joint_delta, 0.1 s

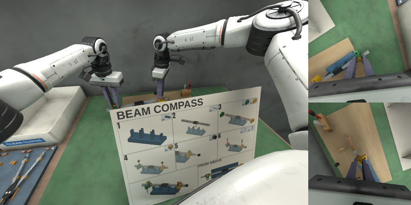R joints 117 33 -127 76 -62 76 166, 552 -258 104, 0 0 -100, -72 70 0, 18. L joints 95 -8 -88 36 -88 95 -168, 581 -18 105, 0 -1 -100, 53 85 -1, 24. Torso joints 393. Base. Head -25 42. Camera 146 -35 463, 68 -31 -67, -42 -91 0

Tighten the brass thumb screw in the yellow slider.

R500500500500500500500515 L500500500500500500500510 B500500500
